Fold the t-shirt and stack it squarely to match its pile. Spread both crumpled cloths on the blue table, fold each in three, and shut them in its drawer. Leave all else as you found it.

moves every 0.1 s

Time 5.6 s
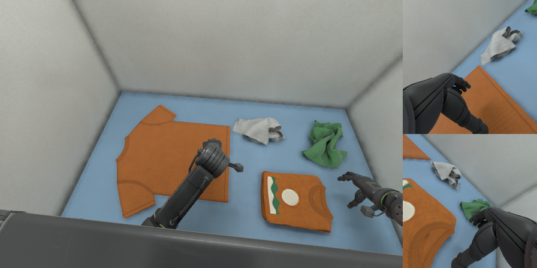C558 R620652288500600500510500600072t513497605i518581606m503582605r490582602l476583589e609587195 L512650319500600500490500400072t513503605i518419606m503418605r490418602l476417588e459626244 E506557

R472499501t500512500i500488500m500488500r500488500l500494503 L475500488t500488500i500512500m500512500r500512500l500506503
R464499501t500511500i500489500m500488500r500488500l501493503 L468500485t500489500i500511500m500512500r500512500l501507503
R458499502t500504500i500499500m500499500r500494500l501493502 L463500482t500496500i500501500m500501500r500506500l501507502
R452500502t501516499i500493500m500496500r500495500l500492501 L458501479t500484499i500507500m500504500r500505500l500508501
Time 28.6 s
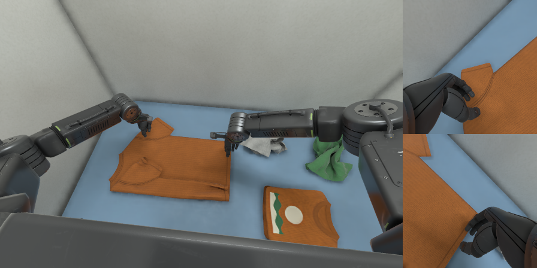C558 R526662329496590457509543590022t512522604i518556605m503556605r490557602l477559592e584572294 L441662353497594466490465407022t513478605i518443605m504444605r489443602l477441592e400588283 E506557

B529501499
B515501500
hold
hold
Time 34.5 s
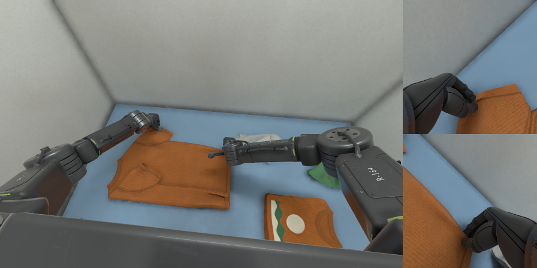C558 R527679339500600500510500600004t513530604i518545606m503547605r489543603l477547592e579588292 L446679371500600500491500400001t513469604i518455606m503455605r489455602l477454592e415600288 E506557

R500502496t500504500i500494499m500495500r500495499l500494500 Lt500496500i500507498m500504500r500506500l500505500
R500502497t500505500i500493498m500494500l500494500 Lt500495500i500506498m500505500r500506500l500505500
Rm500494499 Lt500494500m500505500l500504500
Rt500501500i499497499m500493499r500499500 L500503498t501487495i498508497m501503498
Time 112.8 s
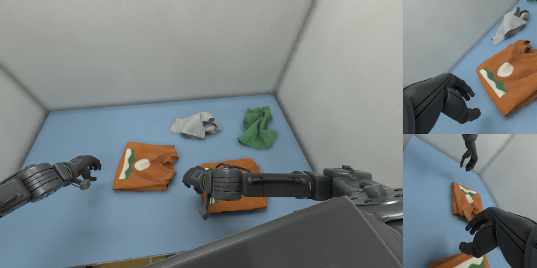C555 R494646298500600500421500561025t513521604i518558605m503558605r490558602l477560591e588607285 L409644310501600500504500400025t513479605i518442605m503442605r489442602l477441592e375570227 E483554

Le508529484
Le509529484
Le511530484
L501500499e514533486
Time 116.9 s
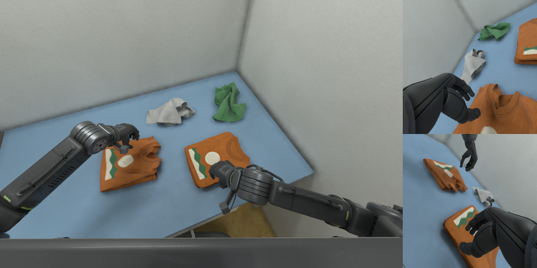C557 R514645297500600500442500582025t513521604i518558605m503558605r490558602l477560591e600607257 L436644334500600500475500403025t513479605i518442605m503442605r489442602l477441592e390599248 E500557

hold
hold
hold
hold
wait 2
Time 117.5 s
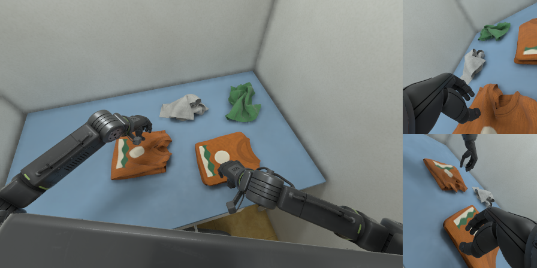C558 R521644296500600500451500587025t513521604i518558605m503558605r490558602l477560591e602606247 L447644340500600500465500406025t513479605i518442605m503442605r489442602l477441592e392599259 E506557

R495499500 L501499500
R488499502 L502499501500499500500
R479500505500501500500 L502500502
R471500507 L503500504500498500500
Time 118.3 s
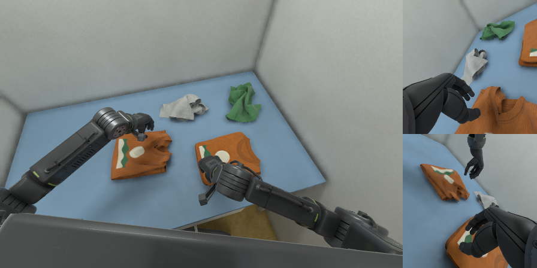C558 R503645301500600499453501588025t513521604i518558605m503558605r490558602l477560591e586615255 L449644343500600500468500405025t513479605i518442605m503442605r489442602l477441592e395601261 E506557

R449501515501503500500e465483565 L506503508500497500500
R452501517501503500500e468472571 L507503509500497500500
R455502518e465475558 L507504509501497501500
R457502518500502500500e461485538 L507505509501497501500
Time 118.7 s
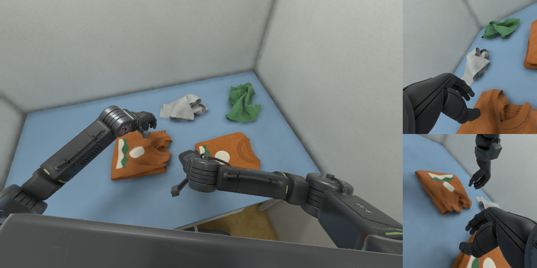C558 R487646306501600500456500590025t513521604i518558605m503558605r490558602l477560591e574610274 L451646346500600500471500404025t513479605i518442605m503442605r489442602l477441592e398603263 E506557

R458502517500502501500e458494523 L507505508501497500500
R459502517500503501500e457497514 L506506508500496500500
R461503518500503501500 L506507509500496500500
R463506519500503500500 L507509509500496500500
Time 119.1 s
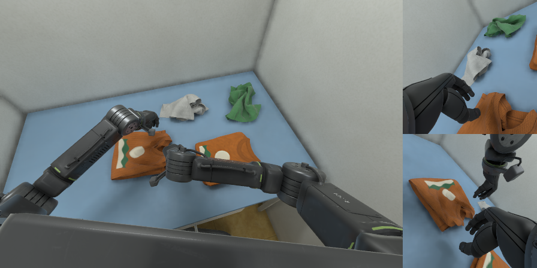C558 R473647312500600500459500591025t513521604i518558605m503558605r490558602l477560591e560608280 L453648349500600500475500403025t513479605i518442605m503442605r489442602l477441592e402606265 E506557

R466511519501503500500 L507513510500495500500
R469517518501503500500e464494506 L507517509500494500500
R473521516501503501500e469491508 L506520508500494501500
R478521514501503501500e473491507 L505520506501495501500
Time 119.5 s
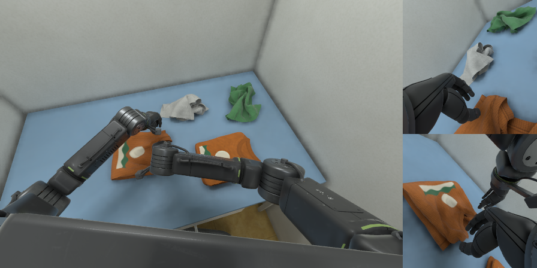C558 R463652318501600500462500592025t513521604i518558605m503558605r490558602l477560591e548606282 L455654352500600499481499402025t513479605i518442605m503442605r489442602l477441592e407609267 E506557

R484518511500503501500 L504517504501496500500
R489515508 L503513503
R495513504 L503512501500498500500
R498513501 L502512500
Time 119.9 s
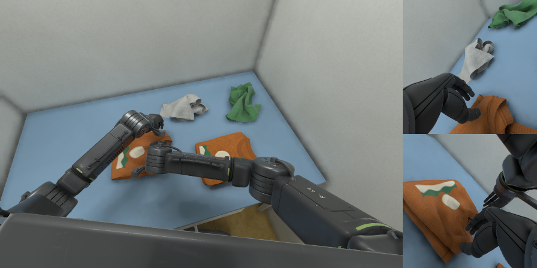C558 R459658321500600500464501593025t513521604i518558605m503558605r490558602l477560591e542605283 L455658354500600500484500401025t513479605i518442605m503442605r489442602l477441592e411611267 E506557

R500513500 L501513500
R501513499 L501513500
R500512498 L501512500
R500511498 L501510500
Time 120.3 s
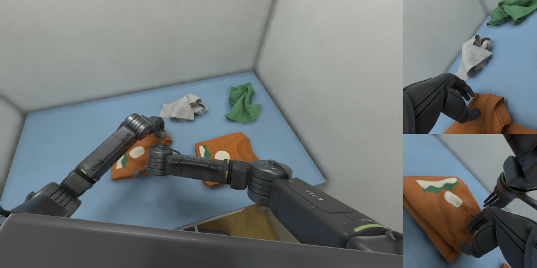C558 R459662321500600500464500593025t513521604i518558605m503558605r490558602l477560591e541606281 L455663354500600500485500401025t513479605i518442605m503442605r489442602l477441592e412612267 E506557

R500509498 L501508500
R501508498 L500507501
R501507497 L500506503
R501507495 L500506505
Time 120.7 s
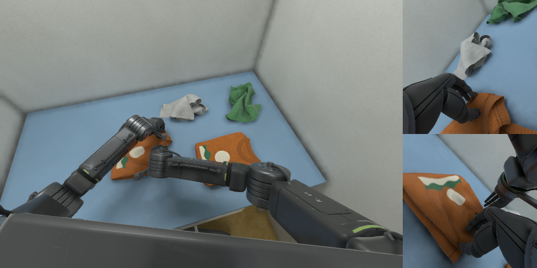C558 R459665321500600500464500593025t513521604i518558605m503558605r490558602l477560591e540607280 L455665355500600500485500401025t513479605i518442605m503442605r489442602l477441592e413612267 E506557

R502506492 L500505507
R502506490 L500504510
R502505488 L499503512
R502504487 L498502512
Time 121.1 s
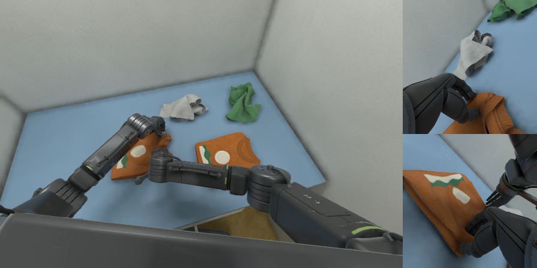C558 R459667318500600500464500593025t513521604i518558605m503558605r490558602l477560591e541608279 L455667358500600500485500401025t513479605i518442605m503442605r489442602l477441592e415612270 E506557

R501502490 L499501509
Lt500499500
hold
R501499498
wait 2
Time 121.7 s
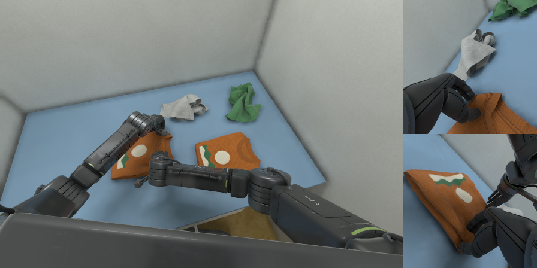C558 R459667316500600500464500593025t513521604i518558605m503558605r490558602l477560591e541609278 L455667360500600500485500401025t513480605i518442605m503442605r489442602l477441592e416612272 E506557

R501501499 L500501499
R501504499 L500504499
R500506498 L500507499t500498500
R500508498 L501509498
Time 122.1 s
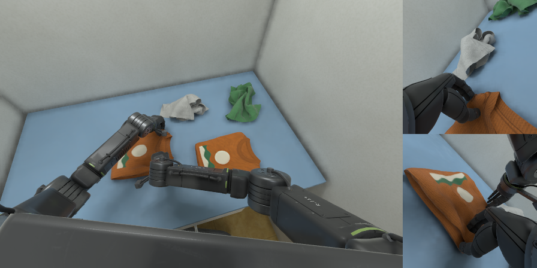C558 R459669316500600500464500593025t513521604i518558605m503558605r490558602l477560591e541609277 L454669360500600500485500401025t512479605i518442605m503442605r489442602l477441592e416612272 E506557

R500505498 L501508498
R501502499 L500505499
L500503499
R501501500m500499500 Lt502500500
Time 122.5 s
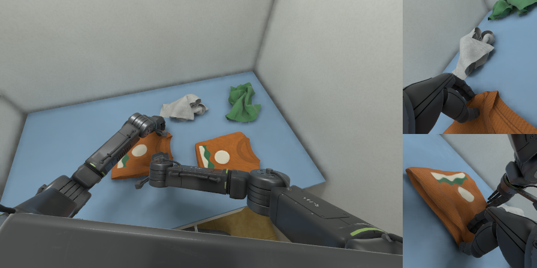C557 R459669316500600500464500593025t513521604i517558605m503558605r490558602l477560591e540610278 L454669361500600500485500401024t512478604i518442605m503442605r489442602l477441592e416612272 E506557

hold
L500502499
L500502499
Ri501499500
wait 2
R501502499
Lt502500500
Rt500504500i500496500m500496500r500496500l500496500 Lt501496500i500504500m500504500r500504500l500504500
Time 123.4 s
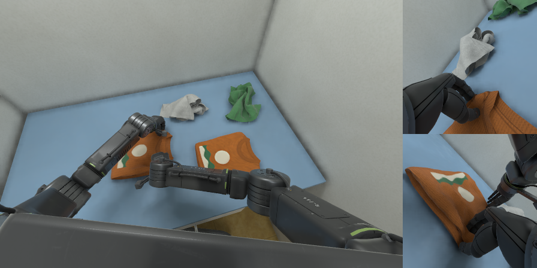C557 R459669316500600500464500593024t513521604i518558605m503558605r490558602l477560591e540610277 L454669360500600499485499401024t512479604i518442605m503442605r489442602l477441592e416612272 E506557

R500501501t500505500m500495500r500495500l500495500 L500502498i500505500m500506500r500505500l500505500
Ri499495500r500495500l500495500 L500502497t500496500i500506500r500505500l500505500
R500502502t500504500i500495500m500495500r500495500l500495500 L500502496t500495500i500506500m500506500r500506500l500506500
R500502502t500504500i500495500m500495500r500495500l500495500 L500502496i500506500m500506500r500506500l500506500
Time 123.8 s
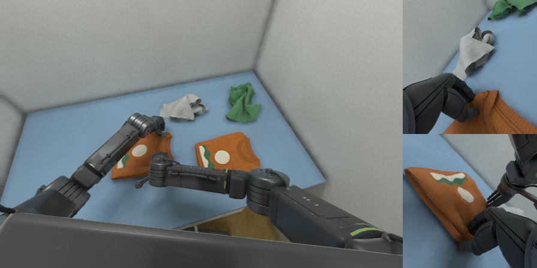C557 R459669316500600500464500593017t513525605i518554605m503554605r490553602l477555591e540609277 L454669360500600500485500401017t512477604i518447606m503448606r489447602l477446592e416612272 E506557

R500502503t500505500i500494500m500495500r500495500l500495500 L500502496t500495500i500506500m500506500r500506500l500506500
R500501503t500505500i500494500m500495500r500494500l500495500 L500502496t501495500i500506500m500506500r500506500l500506499
R500502502t500506500i500493500m500495500r500494500l500495500 L499502495t501495500i500507500m500506500r500506500l500506499
R500502502t500506500i500493500m500494500r500494500l501495500 L499503495t501494500i500507499m500507499r500506500l500506500
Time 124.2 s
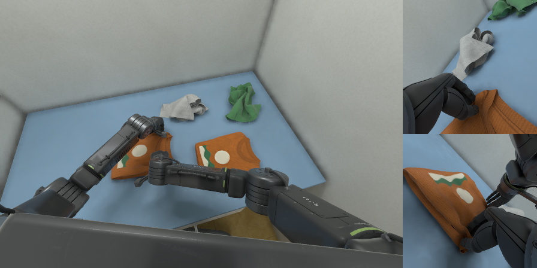C557 R458669318500600500464500593008t513529605i518548606m503549606r489546603l476548592e539609278 L454669359500600500485500401006t512473605i518454606m503455606r489455603l477454592e415612271 E506557

R500502502t500506500i500492499m500494500r500494500l501495500 L499503495t500494500i500507498m500507499r500506500l500505500
R500502502t500507500i500492498m500494500r500494500l500495500 L500502496t500493500i500507498m500506499l500504500
Rt500508499i500493498m500493499l500495500 Lt500493498i499505498m501504498r501503499
Rt500505498i499496499m500493499 L500503497t501486496i498508497m501506497
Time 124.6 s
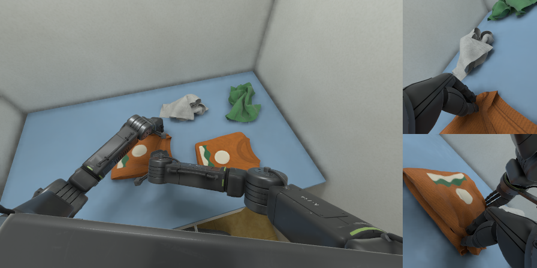C557 R458669318500600500464500593003t513529607i518544606m503545606r489540603l477542592e539609278 L454669358500600500485500401002t512471606i519457606m503457607r489460603l476459592e415612270 E506557

Rt500511497i499495498m501497498 Lt502480493i498512495m501509496
R502502499t501517495i499492497m501497498
Rt502523493i499490496m501496497 Lt502479493r500501500
Rt502525492i499489496
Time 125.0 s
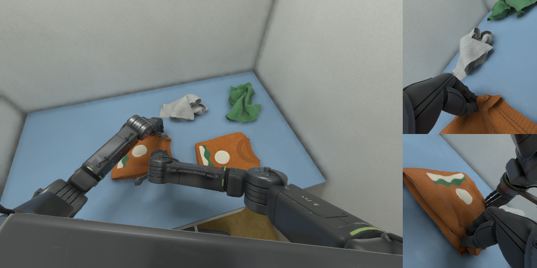C557 R458669319500600500464500593001t513530606i518542606m503544606r489538603l477540592e539609278 L454669358500600500485500401000t513472606i521459605m502458607r490461602l477460592e415612270 E506557

hold
Rm500494498
Rm501493497
hold
Rt501524492
hold
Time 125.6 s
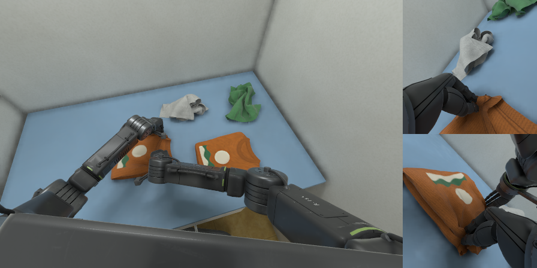C557 R458669319500600500464500593000t513531606i521542606m504544606r489538603l477540592e539609278 L454669358500600500485500401000t513472606i521460605m502458607r489461603l477460592e415612270 E506557

R501499499m500493497 L500500498
R501496499 L501497498
R502491499 L501492498
R503486498t501525491m500492496 L502487498t502478492
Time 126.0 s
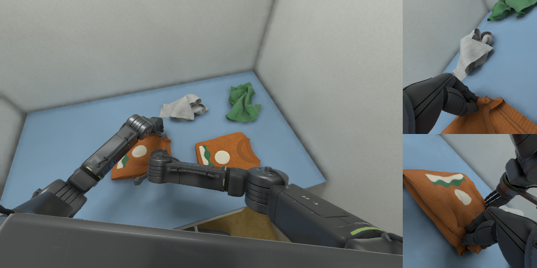C558 R458667318500600500464500593000t513531606i522542606m504545607r489538603l477540592e539609278 L454667357500600500485500401000t513472606i521460605m502458607r490461603l477460592e415612269 E506557

R504482498i495489495 L502482497
R504480497 L503480497
R504479498t502524492 L503479497
R503479498i497487495 L503479498
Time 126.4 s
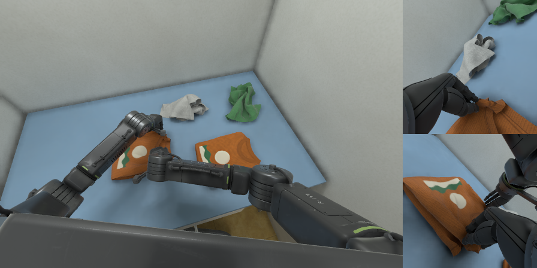C558 R459661318500600500464500593000t511533606i519544606m503545607r489538603l477540592e542608279 L455661357500600500485500401000t513472606i521460605m502458607r490461603l477460592e413611269 E506557

R503481498 L503481498
R503485498 L502485498
R503490498m501491496 L502490498
hold
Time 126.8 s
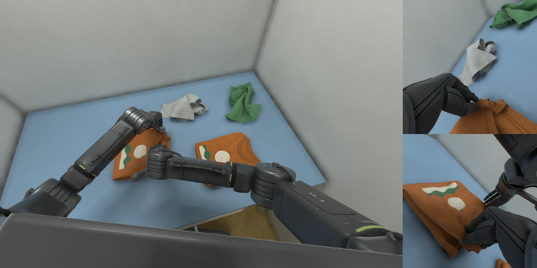C558 R460657317500600500464500593000t512533606i521543606m503545607r489538603l477540592e543607280 L455657356500600500485500401000t513471606i521460605m502458607r490462602l477460592e412611269 E506557

R501497499
hold
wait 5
R502500499
hold
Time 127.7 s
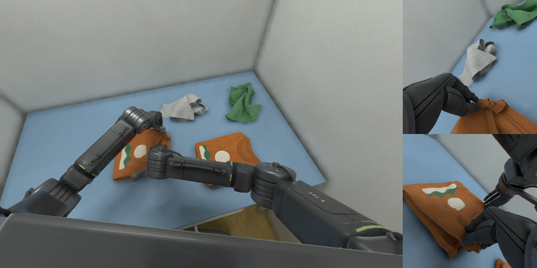C558 R460656317500600500464500593000t512532606i521542606m503545607r489538603l477540592e543607280 L455657356500600500485500401000t513471606i521460605m502458607r490462602l477460592e412611269 E506557

hold
hold
R500503499 L500503500
R498508499 L499507500
R497514499 L498512501
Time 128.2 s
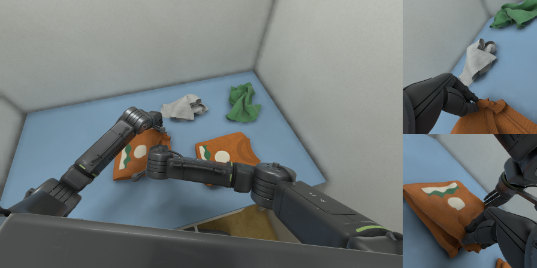C558 R460657317500600500464500593000t512532606i521542606m503545607r489538603l477540592e543608280 L455658357500600500485500401000t513471606i521460605m502458607r490462602l477460592e412611269 E506557

R496517500e493500498 L498514501
R497517500 L498515501
R497514500501500500500 L499513501
R498509500 L499509500
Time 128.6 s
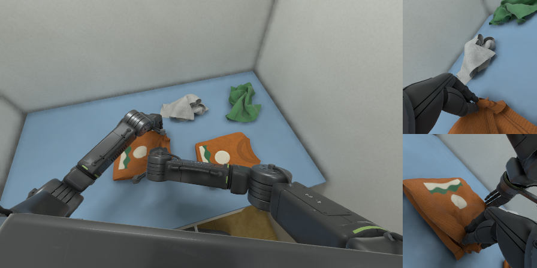C558 R459663318500600500464500593000t512533606i521542606m503545607r489538603l477540592e541608279 L454663357500600500485500401000t513471606i521460605m502458607r490462602l477460592e413611269 E506557

R499504499
hold
R501500499
hold
hold
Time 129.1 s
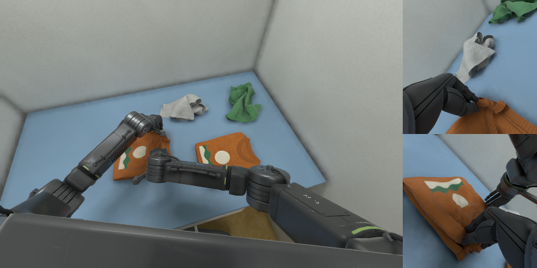C558 R458664318500600500464500593000t512533606i521542606m503545607r489538603l477540592e540608279 L454664357500600500485500401000t513471606i521460605m502458607r490462602l477460592e413612269 E506557

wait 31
R501501498t503522492i496489495m501492496r500501500l500501500 L501500499
R502503498t502509497i497499499m500502498r500506500l497509502 L501502500
R502504497t501487499i498515501m500514499r498524501l497524502 L501503500
R502504497t501480499i498526500m500524499r500529500l500530500 L501503500
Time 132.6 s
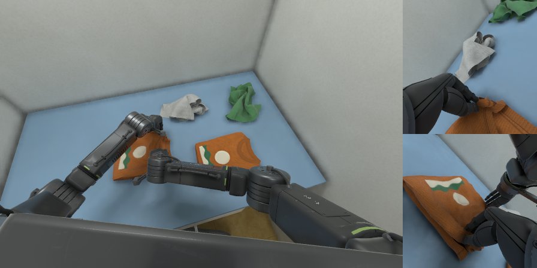C558 R458665318500600500464500593002t512533606i520546606m503549606r489545603l474549594e540608278 L454664358500600500485500401000t513471606i521460605m502458607r490462602l477460592e414612269 E506557

Rt501472498i499525499m500521499r500522500 L501502500
R501502497t500482499i498517499m500514499r502509499 L501502500
R501501497r501506499l502505499 L500502499
R502500496t500498500i499502500 L500502499
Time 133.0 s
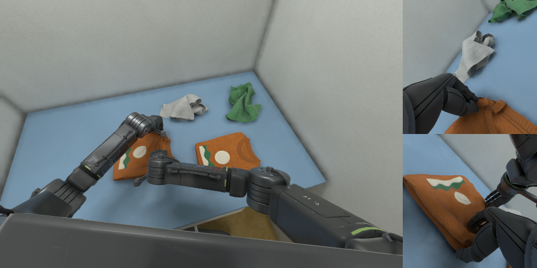C558 R459666317500600500464500593050t513508605i518571606m503570605r490567603l476572592e541609278 L454665358500600500485500401000t513471606i521460605m502458607r490462602l477460592e414612269 E506557

R502498496
R502497496501501501500
R502495496502501501500 L501500499
R502493495502502501500 L501500499
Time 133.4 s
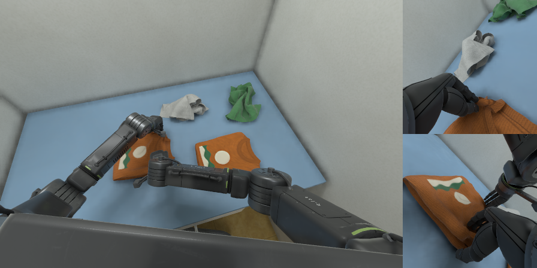C558 R459665316499600502464498593051t513508605i518571606m503571605r490571602l477573592e541609277 L454666358500600500485500401000t513471606i521460605m502458607r490462602l477460592e414612269 E506557

R502492495502502501500
R502492496502502501500 L501500499
R501493497503502501500
R501493498
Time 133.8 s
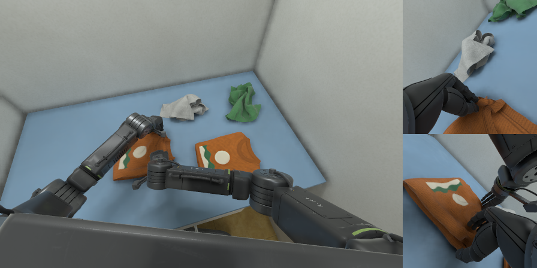C558 R459663315499600504467496594050t513508605i518571606m503571605r490571602l477573592e542610277 L454666358500600500485500401000t513471606i521460605m502458607r490462602l477460592e414612269 E506557

R501494498503501501500
R501495499502501501500
R501495500502502501500
R500495501502502501500
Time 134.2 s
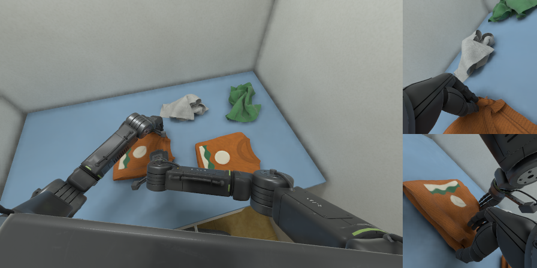C558 R459661315498600506468493595050t513508605i518571606m503571605r490571602l477573592e543610277 L454666358500600500485500401000t513471606i521460605m502458607r490462602l477460592e415612269 E506557

R499495502502502501500
R499496503503502501500
R499496504
R499497505503502501500
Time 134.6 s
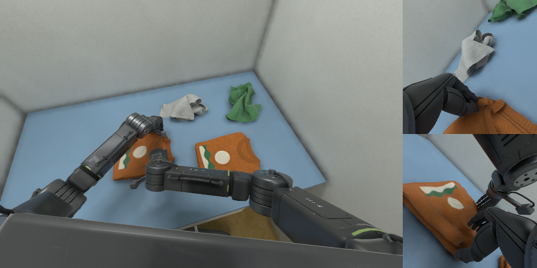C558 R459660316497600509470491595050t513508605i518571606m503571605r490571602l477573592e542610277 L454666358500600500485500401000t513471606i521460605m502458607r490462602l477460592e415612269 E506557

R498497506
R498497506502502501500
R499497504502501500500
R500498502
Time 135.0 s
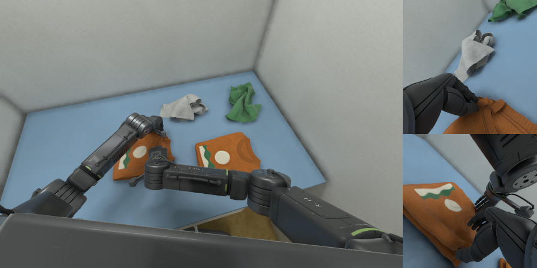C558 R458660319497599511472488595050t513508605i518571606m503571605r490571602l477573592e541610277 L454666358500600500485500401000t513471606i521460605m502458607r490462602l477460592e415612269 E506557

hold
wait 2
R500502499t500497500i500503500m500503500r500503500l500501500
R500506499
R500511498
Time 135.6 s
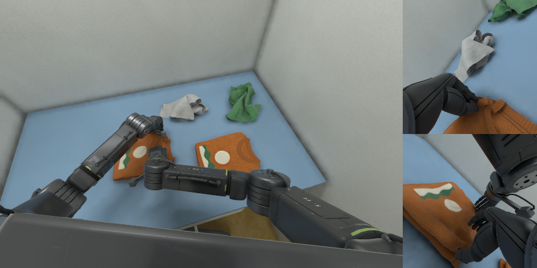C558 R458660319497599512472488595054t513506605i518573606m503573605r490573602l477574592e541610277 L454666358500600500485500401000t513471606i521460605m502458607r490462602l477460592e415612269 E506557

R501516498l500502500
R501516497
R502513496
R501507496
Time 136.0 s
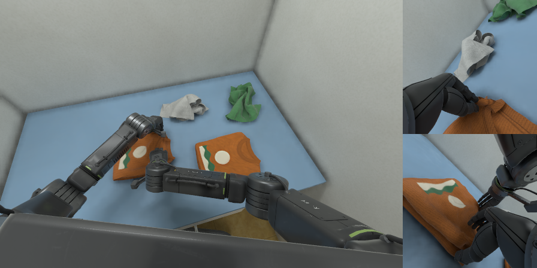C558 R458665318497599512472488595056t513505605i518574606m503574605r490574602l477574592e540611275 L454666358500600500485500401000t513471606i521460605m502458607r490462602l477460592e415612269 E506557

R502504496
R502502497
hold
hold
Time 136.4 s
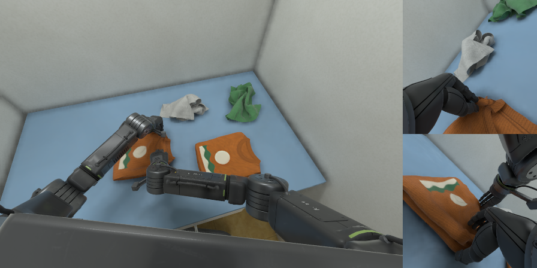C558 R458666318497599512472488595056t513505605i518574606m503574605r490574602l477574592e540611274 L454666358500600500485500401000t513471606i521460605m502458607r490462602l477460592e415612269 E506557

R500501499
hold
R500501499
hold
R501500499
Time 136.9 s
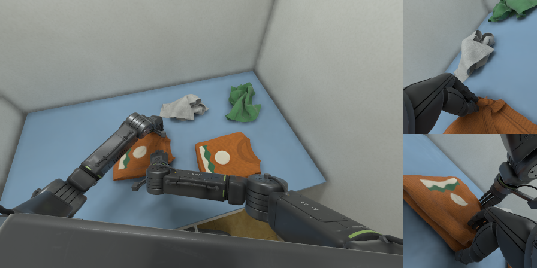C558 R458667317497599512472488595056t513505605i518574606m503574605r490574602l477574592e540611274 L454666358500600500485500401000t513471606i521460605m502458607r490462602l477460592e415612269 E506557

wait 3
Rt500505500i500496500m500495500r500495500l500497500
R500499500l500497500
R500499501m500495500l500497500
R500499502t500504500i500496500m500495500r500495500l499501499
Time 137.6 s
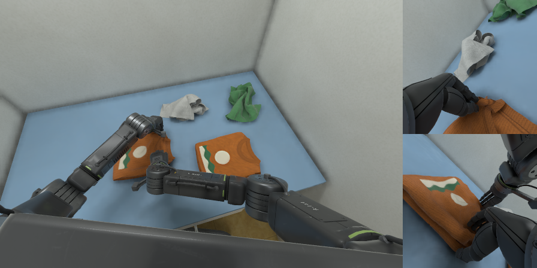C558 R458667318497599512472488595048t513509605i518570606m503569605r490569602l478569593e539611274 L454666358500600500485500401000t513471606i521460605m502458607r490462602l477460592e415612269 E506557

R500500503t500504500i500496500m500495500r500495500l499502498
R500501503t500504500i500496500m500495500r500495500l499504498
R500501502t500504500i500495500m500495500r500495500l499507498
R500501502t500504500i500495500m500495500r500495500
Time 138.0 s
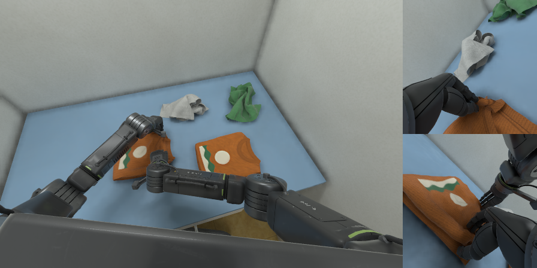C558 R458667319497599512472488595039t513513605i518566606m503564605r490564602l477572592e539611274 L454666358500600500485500401000t513471606i521460605m502458607r490462602l477460592e415612269 E506557

R500500502t500504500i500494500m500495500r500495500
R500500502t500504500i500494500m500495500r500494500
R500500502t500505500i500494500m500495500r500494500
R500501502i500494500m500495500r500494500
